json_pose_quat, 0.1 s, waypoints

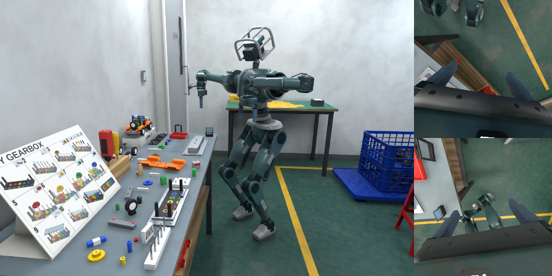R 310 -271 983, 0 1 -100, -50 -87 0, 110. L 308 267 978, 0 0 -100, 0 100 0, 110. Base. Camera 1307 1464 1298, -50 -82 -27, -86 52 -1
{"right": {"position": [0.310, -0.271, 0.983], "rotation": [0.003, -0.966, 0.259, 0.001], "gripper": 0.110}, "left": {"position": [0.308, 0.267, 0.978], "rotation": [0.001, -0.002, -1.000, 0.001], "gripper": 0.110}, "base": [0.000, 0.000, 0.000]}

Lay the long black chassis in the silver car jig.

{"right": {"position": [0.310, -0.270, 0.983], "rotation": [0.002, -0.966, 0.259, 0.001]}, "left": {"position": [0.308, 0.268, 0.978], "rotation": [0.000, 0.000, -1.000, 0.001]}, "base": [0.012, 0.018, -0.011]}
